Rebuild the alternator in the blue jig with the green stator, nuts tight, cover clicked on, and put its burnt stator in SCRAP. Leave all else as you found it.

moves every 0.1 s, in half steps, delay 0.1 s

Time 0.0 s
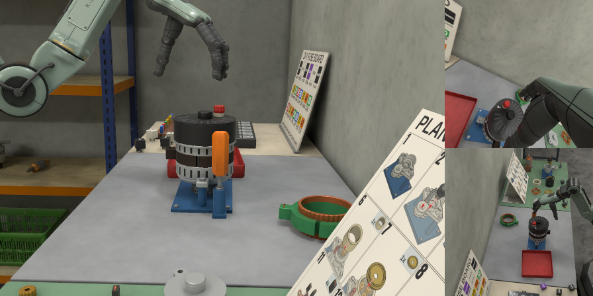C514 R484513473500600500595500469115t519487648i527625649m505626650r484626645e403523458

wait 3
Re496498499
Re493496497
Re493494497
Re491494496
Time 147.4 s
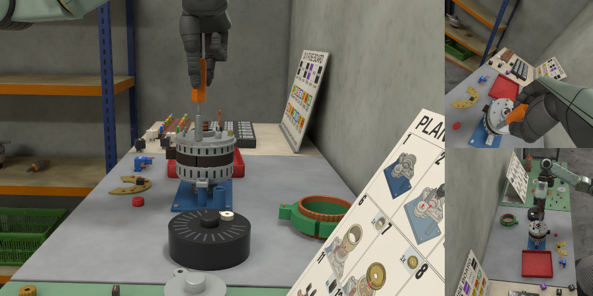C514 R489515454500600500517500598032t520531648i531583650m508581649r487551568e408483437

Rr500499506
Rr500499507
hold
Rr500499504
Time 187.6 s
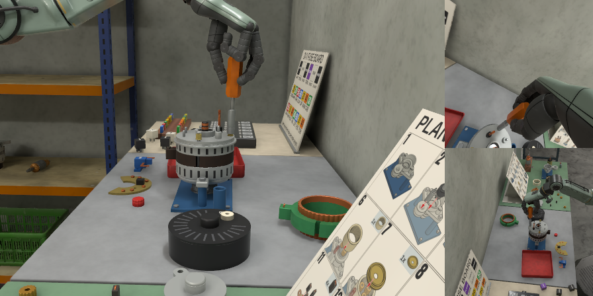C514 R506515467499600500599500483019t519537648i530576649m507575650r487551567e397489454

hold
hold
hold
R498500498500484500500t501529489m500486493
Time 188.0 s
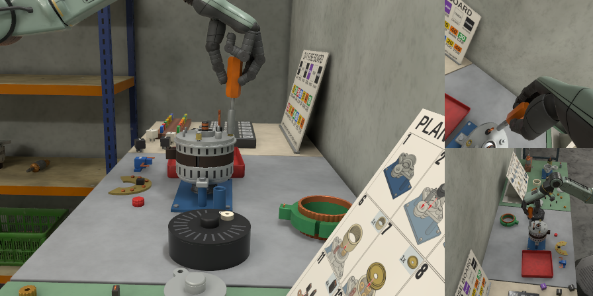C514 R506515467500600500600500499019t521537648i530576649m507575650r487551567e396490452

R497502493500466500500
R497502493502450500500
R498502498502436500500
R500502500500430500500t500529489m500486494
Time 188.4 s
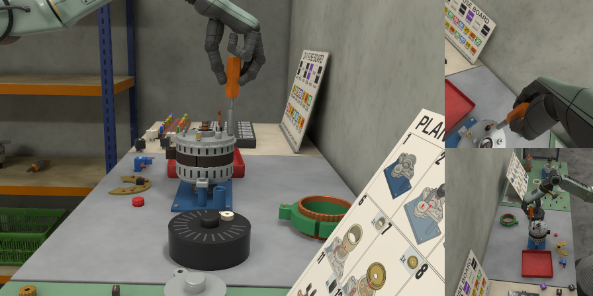C514 R505515467500600500598500522019t521537648i530576649m507575650r487551567e397489450

R500502500500428500500
R500502498500428500500
R498502498500426502500
R498502500502424502500
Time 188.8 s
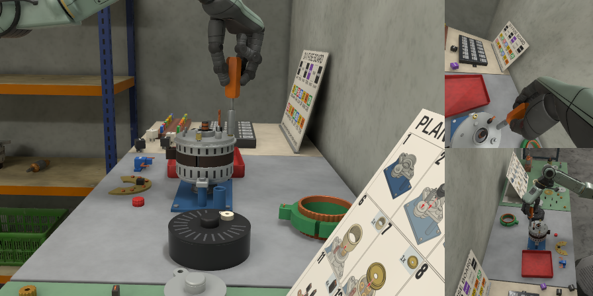C514 R506516467501600499572500569019t520537648i530576649m508575650r487551567e405485445

R500500500502424502500
R500500500500424502500
R500500500500424500500
R498500500500446500500
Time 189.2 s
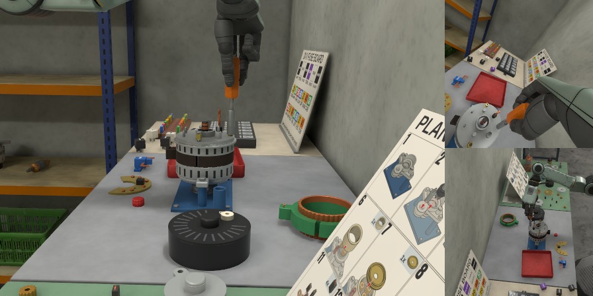C514 R506516467500600500523500597019t520537648i530576649m508575650r487551567e419476442

R498500500500478502500
hold
hold
hold
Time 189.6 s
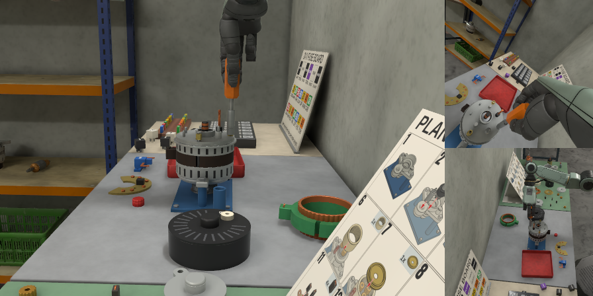C514 R505516467500600500499500600019t520537648i530576649m508575650r487551567e426470442

hold
Rt500520494i499491498m500490496
Rt500505499i500498499m500498499
Rt500499500i500501500m500501500
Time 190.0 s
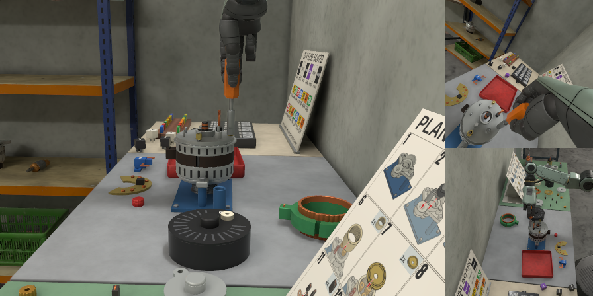C514 R505516467500600500499500600020t519537648i531576649m508575650r487551567e426470442

hold
Rt500500499i499501500
Rt500500499m500501500
Rt500497500i500504500m500504500
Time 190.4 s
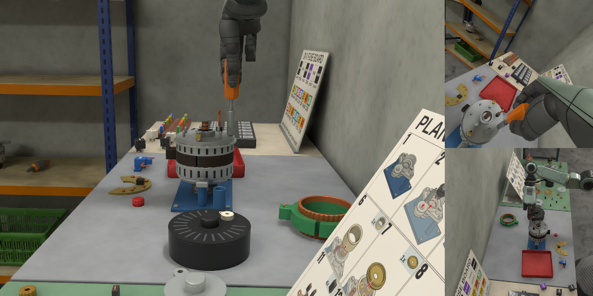C514 R505516466500600500499500600024t520535649i531578649m508577650r487551567e426470442

Rt500494500i500507500m500507499r500498505
Rr500498506
Rt500497500i500503500m500502500r500499506
R500500500500510500500i500499500r500499507
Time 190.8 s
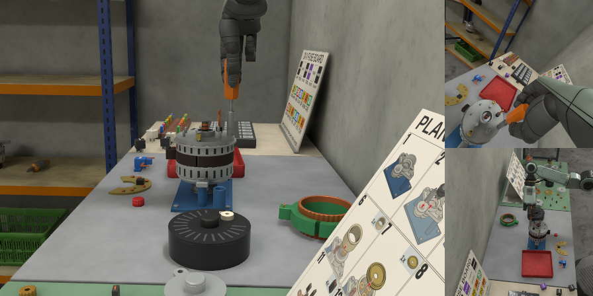C514 R505516466500600500499500600035t519530648i530584649m508583649r487549571e426470442

R500500500500538500500r500499506
R500500500500566500500r500499505
R498500500500578500500t500501500r500500502
R498500500500580500500
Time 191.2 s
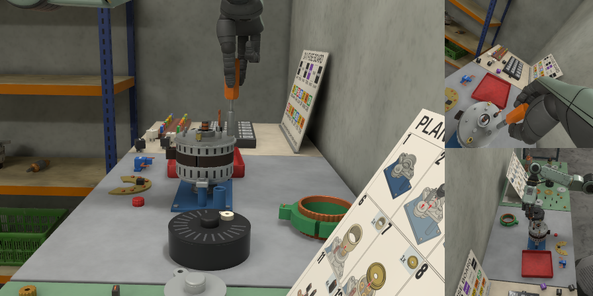C514 R506516466500600500526500596035t519529648i530583649m508583650r487548579e419476442

R500500502500580498500
R500500502498578498500
R500502502498576500500
R500500500500574500500
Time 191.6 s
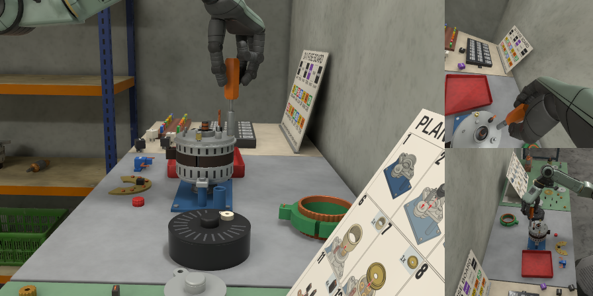C514 R505516466500600500577500564034t520530648i530583649m508583650r487548579e404486445

R500500500500570498500
R500500500498568498500
R500502502498568500500
R502500502498570500500
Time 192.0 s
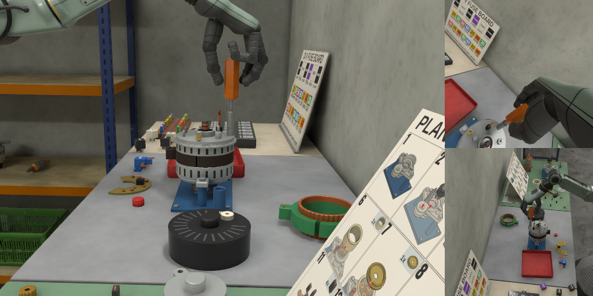C514 R505516466500600501599500515034t520530648i530583649m508583650r487548579e396490450

R500502502498572502500
R500500500498574502500
R500500500498574502500i500501501m500499500
R502500502498576502500t500504501i500497501m500495500
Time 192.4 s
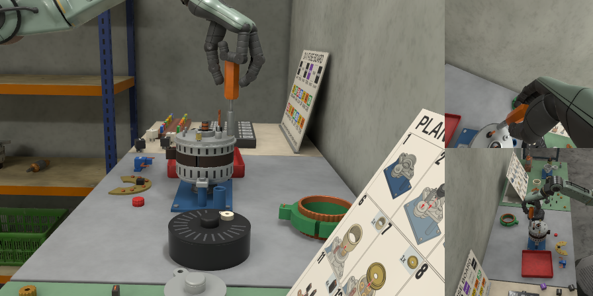C514 R505516466500600501592500461034t520530648i530583649m508583650r487548579e397489456

R502500502498576502500t500507500i500493500m500492500
R500498500498552500500t500509500m500495500
R500496500498520502500t500505500i500494500m500495500
R500498500500478502500t500501500i500499500m500498500
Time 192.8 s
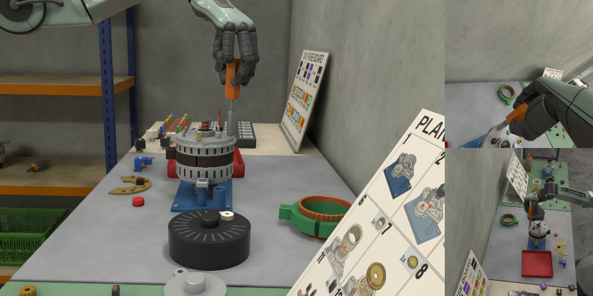C514 R506516466501600500562500421024t520535649i530578650m508577650r487548579e404484462

R500498498500442502500t501507498i500496499m500495498r500500498
R498500498500426500500t502515495i499494497m500493496r500500496
R500498500500424500500t502518494i499492497m499492496
R500498500500426500500r500500496
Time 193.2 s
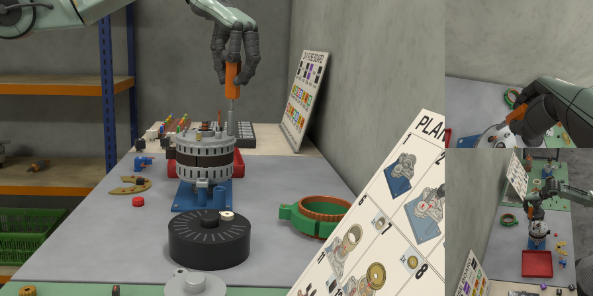C514 R506515466500600500584500446021t520536649i531577650m508575650r487548577e400487458

R500498500500428498500t501517495i499491498m499491497r500500497
R500498500502430498500m500491497r500500497
R500498498502430500500r500501497
R500500498500430500500
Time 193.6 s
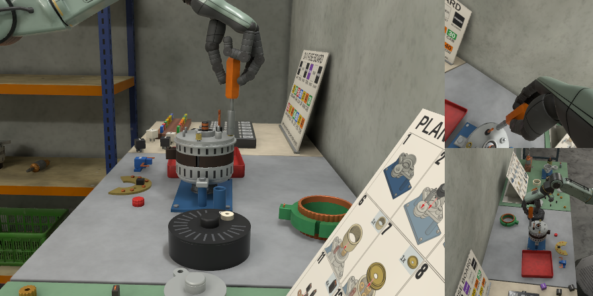C514 R506515467500600500600500497020t520537648i531577650m508575650r487548573e396490452

R500500498500428500500r500501497
R500498500502428500500
R500500500502426500500r500501498
R500500498500422500500
